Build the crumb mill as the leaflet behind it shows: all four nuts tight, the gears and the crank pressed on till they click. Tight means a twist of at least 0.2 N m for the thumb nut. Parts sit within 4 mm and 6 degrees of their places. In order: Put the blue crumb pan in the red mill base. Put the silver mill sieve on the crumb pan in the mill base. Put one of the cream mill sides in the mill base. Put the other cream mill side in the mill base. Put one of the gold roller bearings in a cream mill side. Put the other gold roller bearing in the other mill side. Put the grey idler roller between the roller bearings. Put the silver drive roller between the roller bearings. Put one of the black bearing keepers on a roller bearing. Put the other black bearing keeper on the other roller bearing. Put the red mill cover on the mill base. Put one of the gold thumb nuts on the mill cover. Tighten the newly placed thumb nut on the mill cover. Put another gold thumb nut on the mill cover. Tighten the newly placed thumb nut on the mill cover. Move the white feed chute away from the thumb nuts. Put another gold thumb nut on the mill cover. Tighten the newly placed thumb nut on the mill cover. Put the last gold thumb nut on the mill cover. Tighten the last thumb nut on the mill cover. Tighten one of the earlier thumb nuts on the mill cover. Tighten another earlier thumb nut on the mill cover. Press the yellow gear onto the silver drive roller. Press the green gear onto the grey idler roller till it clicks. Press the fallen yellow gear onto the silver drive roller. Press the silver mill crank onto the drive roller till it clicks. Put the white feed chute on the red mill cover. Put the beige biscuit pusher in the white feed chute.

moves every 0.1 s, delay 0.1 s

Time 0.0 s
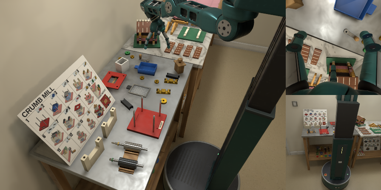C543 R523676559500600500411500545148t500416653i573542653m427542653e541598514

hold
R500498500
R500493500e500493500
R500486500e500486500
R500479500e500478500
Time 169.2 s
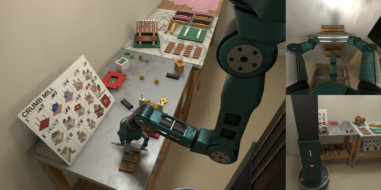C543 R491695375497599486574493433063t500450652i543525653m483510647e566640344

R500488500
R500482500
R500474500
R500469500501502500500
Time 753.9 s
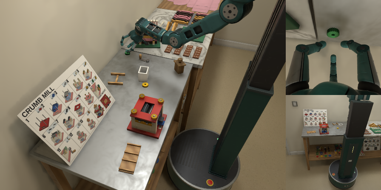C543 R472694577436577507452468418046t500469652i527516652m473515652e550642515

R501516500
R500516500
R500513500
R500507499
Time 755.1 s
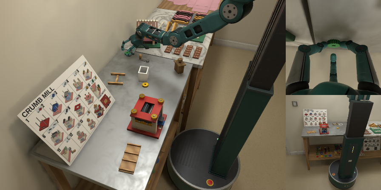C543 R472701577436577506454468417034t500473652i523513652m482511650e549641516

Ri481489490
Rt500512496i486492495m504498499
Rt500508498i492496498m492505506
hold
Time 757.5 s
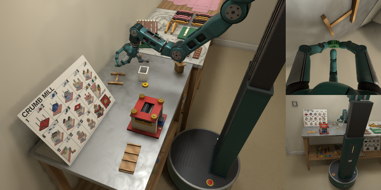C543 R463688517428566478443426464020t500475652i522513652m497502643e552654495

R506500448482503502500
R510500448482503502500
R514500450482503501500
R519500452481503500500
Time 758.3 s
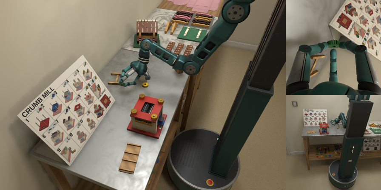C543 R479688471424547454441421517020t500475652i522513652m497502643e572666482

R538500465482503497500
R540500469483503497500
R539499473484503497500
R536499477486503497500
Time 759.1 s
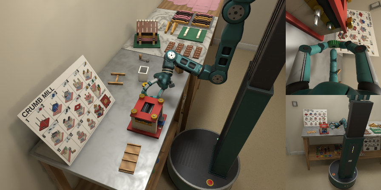C543 R507687451423533446438440551021t500475652i522513652m496502644e604670472

R512499491496501498500i491495497
R506500495m497502501
R502500498499500500500i491494496
R500500500
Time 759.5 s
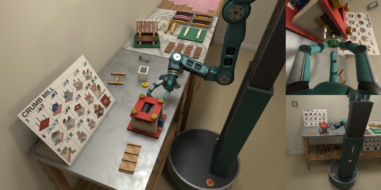C543 R512687448423532445438444554028t500474652i523513652m487507649e608669471

hold
hold
R502499498
R503499496500501500500
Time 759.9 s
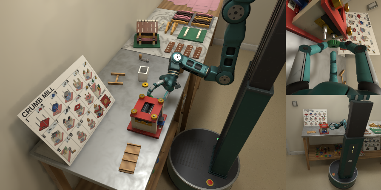C543 R512687448423532445438444555028t500474652i523513652m487507648e608669470

R502499497
hold
R500499499
R499500498
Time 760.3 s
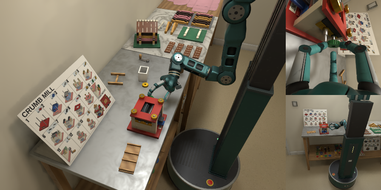C543 R513687447422532446438444555028t500474652i523513652m487507648e609669470

hold
hold
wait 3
R501499501
R501499502500499499500
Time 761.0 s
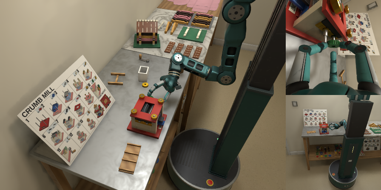C543 R513687446422532446438444555028t500474652i523513652m487507648e609669470

hold
R499500499
hold
hold
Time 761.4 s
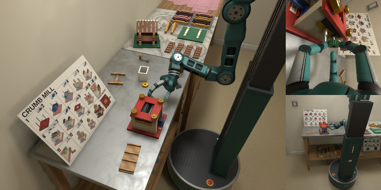C543 R513686447423533445438444555028t500474652i523513652m487507648e609669471

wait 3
R500500499
R500500498i492494496
R499500497i492494496
R499500497i492494496
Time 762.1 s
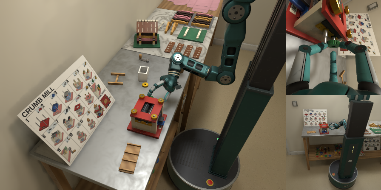C543 R512686446423533445437444555028t500474652i523513652m487507648e609669471

R499500497i492494497
R499500497i492494497
Ri492494497
Ri491493496
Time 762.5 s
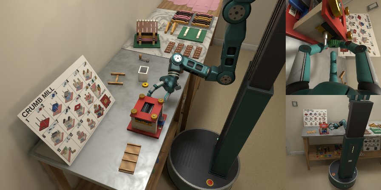C543 R512687445423533445438444555028t500474652i523513652m487507648e609669471

Ri491493496
Ri492493496
Ri492493497
Ri492494497
Ri492494497
Ri492493496
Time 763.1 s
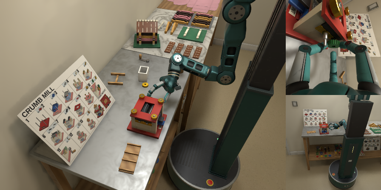C543 R512687445423533445438444555028t500474652i523513652m487507648e609669471

Ri492493496
R499500498i492493496
R499500497i492493497
Ri492494497
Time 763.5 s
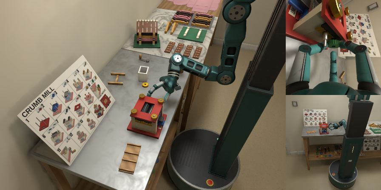C543 R512687444423533445437444555028t500474652i523513652m487507648e609669471

Rt500508497i492493497
Ri492493496
Ri492493496
Rt500507497i492493496
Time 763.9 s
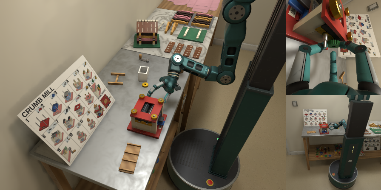C543 R512687444423533445437444555028t500474652i523513652m487507648e609669471

R500499499i492493497
Rt500506498i494495498
R499500500t500502499i498498499
R499501501t500499500i501500500
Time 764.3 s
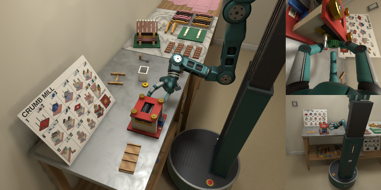C543 R512687444423533445437444555029t500473652i524514652m487507648e609669471

Rt500499500m499501500
Rt500498500i501501500m498501500
R500500502t500498500i502501499m497502500
R501500504t500497500i503501500
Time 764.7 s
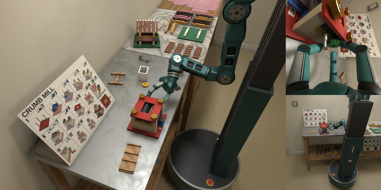C543 R512687444423533445438444555033t500471652i525514652m486508648e608669471

R501500505t500498500i502501500m498501500
R501500504i500500501m493504502
R500500503m491505503
Rm492505503
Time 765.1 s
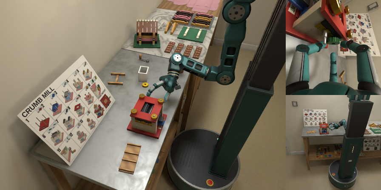C543 R512687446423533445438444555040t500469652i526515653m480512650e608669471

Rm494503502
Rt500502500i497498499m500500501
Rt500505500i495497500m503499501
hold
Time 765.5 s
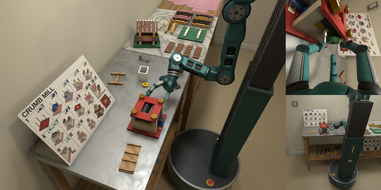C543 R512687446423533445438444555040t500471652i524514652m476514652e608669471

Rt500505500i496498500m504498500
Rt500505500i497498500m504498500
Rt500502499i496497498m504498498
Rt500507497i489493495m510494496
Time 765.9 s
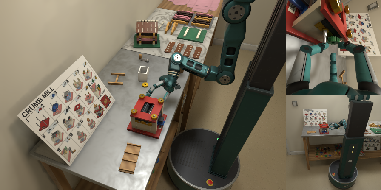C543 R512687446423533445438444555029t500477652i519511652m480511652e608669471

Rt500501500i498499499m502499500
Rt500505499i493496497m505497498
Rt500508497i488493494m508495496
Rt500498501i502501501m496502502
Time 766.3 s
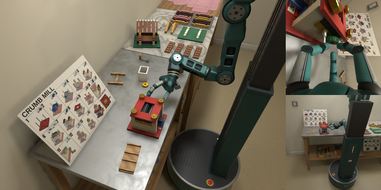C543 R512686446423532445438444555017t500483650i516509651m488507649e608669471

R500501498i504502502
R500501497i505503502
R499500496501500500500
R499500496i501500500
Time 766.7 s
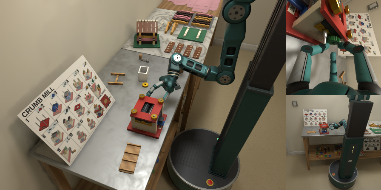C543 R511687445423533446438444555028t500479652i520512653m481511652e608669471

R499500496i499500500
R499500496t500499501
R498499496
R498499495i498499499
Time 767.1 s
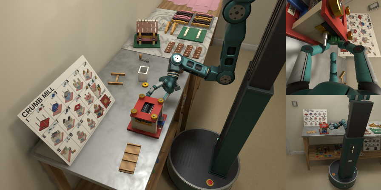C543 R511687444423534446437444555027t500480652i521512653m481511652e608669471

Rt500497502
Rt500496502
Ri497498499
Rt500495502
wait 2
R498500497t500494503i496498499
R499500499
R500500501t500494502
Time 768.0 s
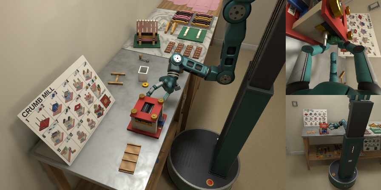C543 R511687445423533446437444554027t500479652i520511653m481511652e608669471

R500500501t500492502i498499499m498501500
R500501501t500486501i504503499m493504500
R500500501t500490500i508505500m492504500
Rt500497498
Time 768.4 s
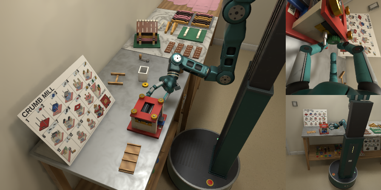C543 R511687445423533445437444554041t500467654i522513652m476514652e608669471

Rt500502499
Rt500503499i502501500
hold
R500500498
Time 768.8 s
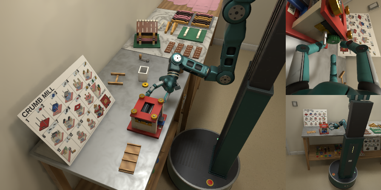C543 R511687445423533446438444554045t500469653i526515652m473515653e608669471

R500500496
R500500496
R500500496t500503500i498499500m503498500
R499499497t500508500i493496500m505497500
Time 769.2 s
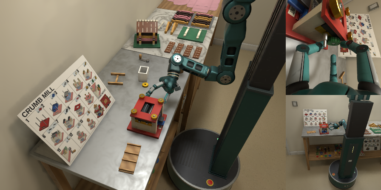C543 R511687443423533446438444554044t500470652i526515652m474515653e609669471

R500499497t500505500i496498500
Rt500501500i501500500m505497500
Rt500499500m505497500
Rt500505498i494497498m504498498
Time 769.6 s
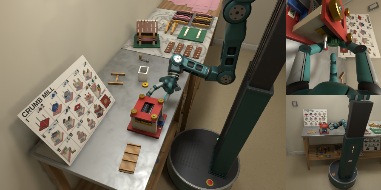C543 R511687443423533446438444555036t500472653i524514652m480512653e609669471

Rt500512496i486492495m511494494
Rt500518493i478488490m517490490
Rt500519492i478487489m516491491
hold
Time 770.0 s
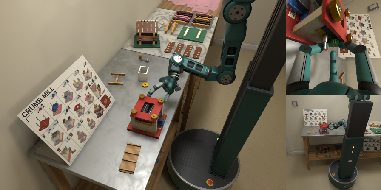C543 R512686443423533446438444555020t500476652i522512652m495503644e609669471

Rt500513495i483490492m499501501
Rt500506498i487493495m492505505
R499500499t500507497i486492494m493504505
R499500501t500508497i485491493m497501502
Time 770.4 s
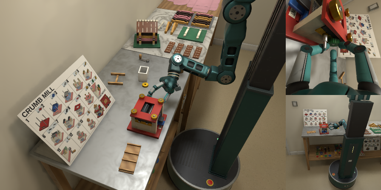C543 R512686443423533446437444554020t500479651i521512652m492505646e609669471

R500501502t500510496i484491492m502499499
R500501502i484491492m503498498
R500501502t500512495i483490491m504498498
Ri482489491m503498498
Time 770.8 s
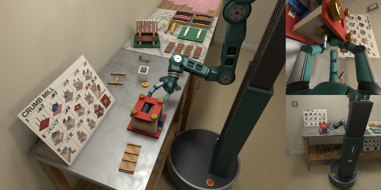C543 R512686444423533445438444554018t500479651i521512652m494503645e609669471

Rt500513494i481489490m503498498
Rt500514493i480488489
Rt500513494i481489490
hold
R500501501t500512494m499501500
R501501502
R501501503i482490491m499501501
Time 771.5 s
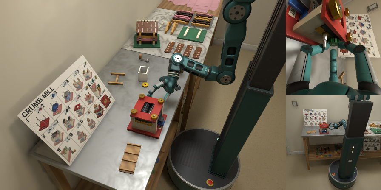C543 R512686444423533445438444554016t500479651i521512652m497502643e609669471

R501501503t500513494i481489490
Rm501499500
Ri480489489
hold
Ri481489490
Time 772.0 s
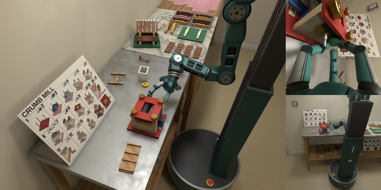C543 R512686444423533445438444555017t500479651i521512652m495503645e609669471

hold
Rt500512495i482489491m499501501
hold
R500501502i482490491
Rt500511495i483490491m499501501
Ri484491492m498501501
Rt500510495m498501501
Rt500510496m498501501
Ri485491493
R500501499i485491492
R499501497
R498501497t500505497i489494495m495503502
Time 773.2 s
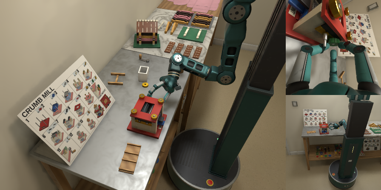C543 R512686444423533446438444555018t500479652i521512652m494503646e609669471

R498501499t500497499i499499498m486508505
Rt500491501i505503500m481511506
Rt500491502i506504501m484509505
R500501502t500491502i507504501
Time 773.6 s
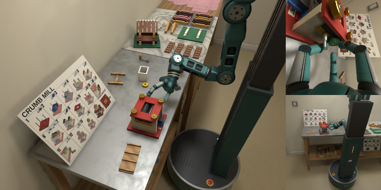C543 R512687444423533446438444555041t500470653i525514652m476514652e609669471

R500500504t500497501i505503501
R501500505i501501500
R501500504t500501500
R500500503
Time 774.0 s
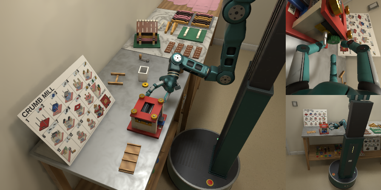C543 R512687446423533446438444554046t500469653i528516652m474515653e608669471

hold
R500500500
Rt500504500i498499500m503498500
Rt500506500i496498500m505497500
Rt500506500i496498500
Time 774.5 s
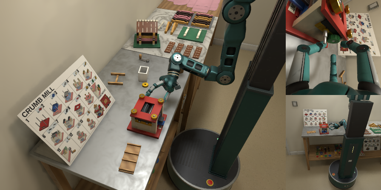C543 R512687446423533446438444554041t500472653i526515652m476514653e608669471

Rt500505500i496498500m505497500
Ri496498500
Ri496498500
Rt500504498i496498498m504498498
